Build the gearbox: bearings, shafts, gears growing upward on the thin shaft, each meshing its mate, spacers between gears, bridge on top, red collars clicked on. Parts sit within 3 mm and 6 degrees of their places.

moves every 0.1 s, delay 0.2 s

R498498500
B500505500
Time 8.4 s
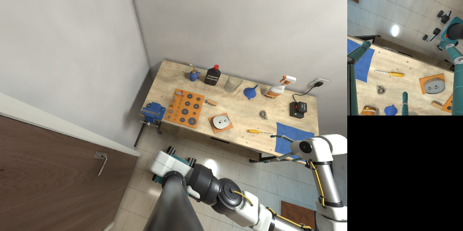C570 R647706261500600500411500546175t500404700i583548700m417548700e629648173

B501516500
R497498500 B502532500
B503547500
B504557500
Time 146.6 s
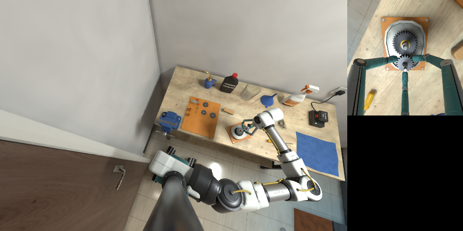C570 R635751311499600500521500598041t500473699i524513700m477513699e637670219

R467464519500496500500t500490500i508505500m492505500
R452479528500493500500t500486500i512508500m488507500
R441492535499491500500t500483500i514509500m485508500
R438497537500489499500i511507500m489506500e491506547
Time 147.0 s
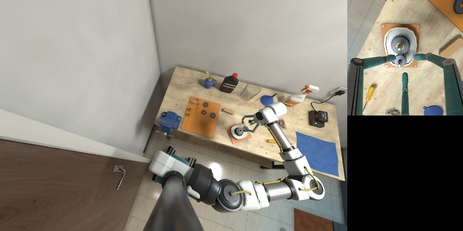C570 R627739316499600501518500598060t500463699i532517700m469518699e637668225

R437499537500488499500
R437501536500488499500
R438505536500488500500m499501500
R440511536500488500500
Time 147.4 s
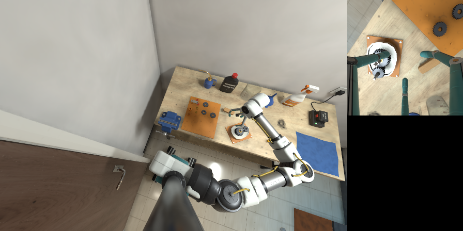C570 R606739329500600500505500600084t500451699i542524700m458524699e634670241

R443521533500488500500
R447532530500488500500e477516539
R457544524501489500500
R468551518501490500500
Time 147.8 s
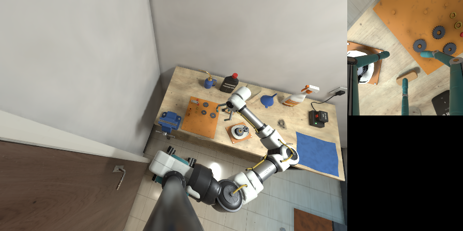C570 R587745340500600499490501600084t500451699i542524700m458524699e626675257

R481548510
R490538504501496499500
R496522501
R498510499
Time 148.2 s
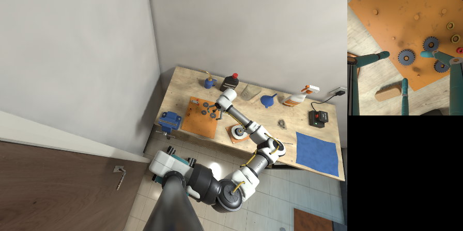C570 R579761345500600499481501598084t500451699i542524700m458524699e620683263

hold
hold
hold
R499506500t500503500i498499500m502498500
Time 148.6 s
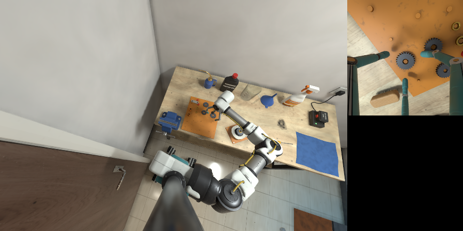C570 R579764345501600500481500598084t500451699i542524700m458524699e620684263

R499512500t500505500i496498500m504497500
R499514499t500505500i496498500
R499509500t500505500i496498500m504498500
Rt500505500i496497500m504498500
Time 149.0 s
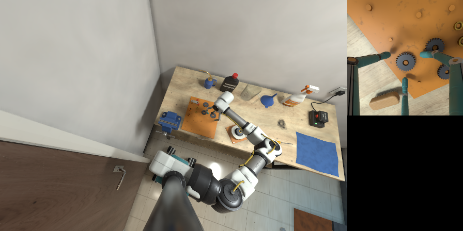C570 R579768345500600500481500598077t500456699i539523700m461522699e619686263

Rt500505500i496497500m504498500
Rt500505500i495497500m504498500
Rt500505500i495498500m504498500
Rt500505500i495498500m504498500
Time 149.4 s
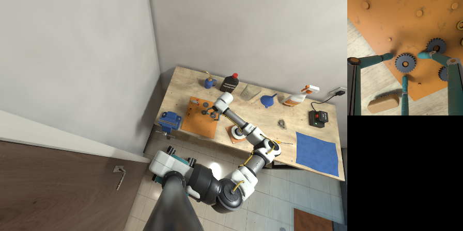C570 R579769345500600500481500598066t500462699i535520700m466520699e619686263

Rt500505500i495498500m504498500
Rt500505500i495497500m504498500
Rt500505500i495497500m504498500
Rt500505500i495497500m504497500
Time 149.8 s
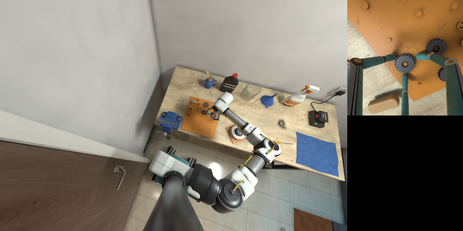C570 R579769345500600500481500598055t500468699i530518700m470517699e619686263

Rt500499500i495497500m504497500
Rt500501500i499499500m501499500
Rt500506498i493496498m507497498
R499498499t500512497i486492496m514493496
R499497499t500515496i481489494m519490494
R498495499t500513497
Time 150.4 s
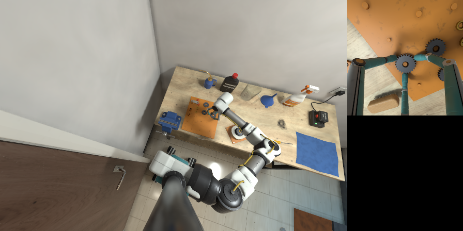C570 R579769345500600500481500598047t500472699i527515699m473515699e619686263

R498492500m518490495
R498487500i482491495m517491495
R499480500500499500500
R501466498500497500500
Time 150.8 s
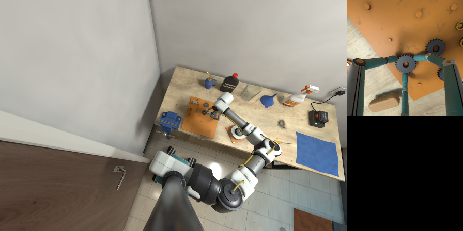C570 R579767344501600500481500598046t500473698i527515699m473515699e619685263

R505452495500494500500
R513443487500490500500e518470487
R522442480500486500500e522467479
R533450471499482500500
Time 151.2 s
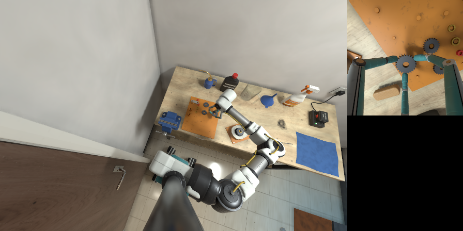C570 R581754343500600500475500597046t500473698i526515699m473515699e623679261

R541460464499480500500
R547474458499479500500
R551484455500479500500
R552492454500479500500
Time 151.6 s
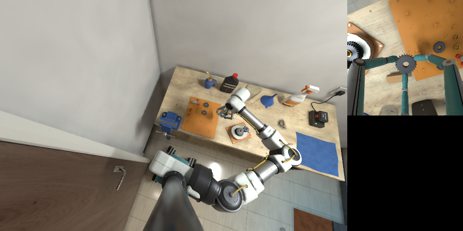C570 R594739332500600500454500589046t500473698i526515699m473515699e632670248

R553496455500480500500i481492495m518492495
R552499455499481500500
R549500457499484500500e509488446
R540505464499488499500
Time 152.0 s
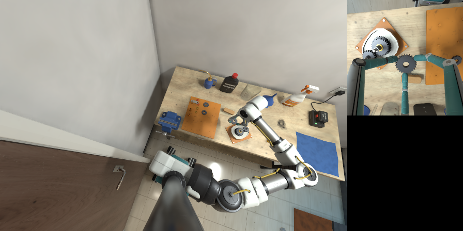C570 R612738317500600501434499576046t500474698i526516699m473515699e637667229

R529508474499492499500
R515508486
hold
hold
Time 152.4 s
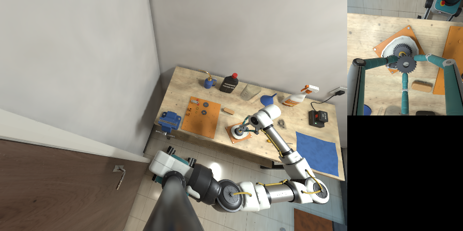C570 R624741308500600500426500567046t500474698i526516699m473515699e638665218

hold
hold
R500503499501498500500
R502508498501496500500
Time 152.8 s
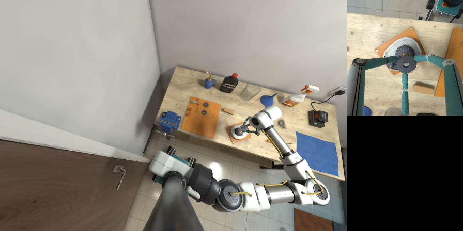C570 R624741307500600499426501567046t500474698i526516699m473515699e638665217

R502512497
R500513498500497500500
R499514499t500510498i481492495m519493496
R498515500
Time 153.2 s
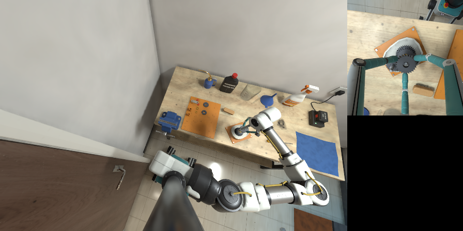C570 R625745307500600500424500564046t500474698i526516699m473515699e638666216

R498516500
R498516500
R498514499
R498512499
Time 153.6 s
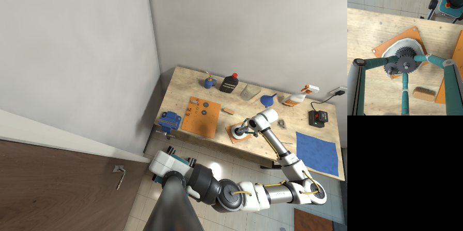C570 R625751307500600500423500564046t500474699i526516699m473516699e638668217

hold
hold
hold
hold
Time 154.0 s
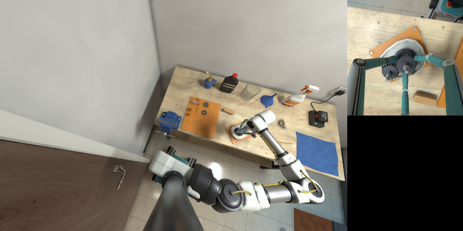C570 R625754307500600500423500564046t500474699i526516699m473516699e638670217

Rt500505499i490496498m510496498
R499496500t500499500i500500501m500500501
R498487501i501500500m499500500
R497475502t500498500i501501500m499501500
R497461502t500498500i501501499m499501499
R497455500t500492501i505503500m495503500
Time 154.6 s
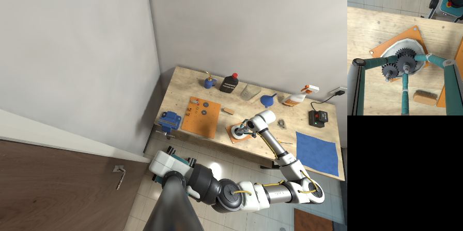C570 R625752307500600500423500564048t500473699i527517700m472516700e638669217

R498465500t500492501i504501500m497501500
hold
R498494500
Rt500499500
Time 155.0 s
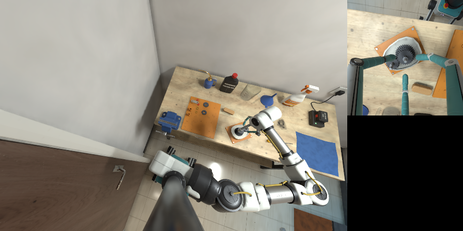C570 R625740307500600500423500564059t500465700i531519699m468519700e638665217

hold
hold
Rt500497501i503501501m497502501
Rt500482503i516509503m485509503
Rt500462503i534519503m467519503
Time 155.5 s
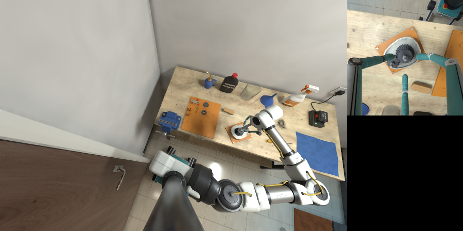C570 R625739308500600500423500564060t500463700i531519700m468518700e638665217

Rt500455500i543525499m457525499
Rt500460496i535520496m464520496
Rm480511496
hold
